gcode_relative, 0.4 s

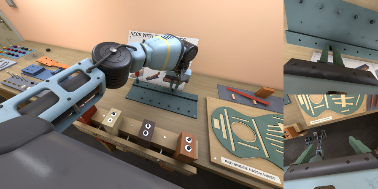R 291 -365 302, 0 0 -100, 0 -100 0, 110. L 632 2 46, -2 1 -100, 0 100 1, 15. Base. Head 20 48. Camera 188 27 448, 63 23 -74, 34 -94 0

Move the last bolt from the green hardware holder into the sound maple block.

T2 G91 G1 X0.0 Y0.0 Z0.0 A0.0 B0.0 C0.0 S0.3
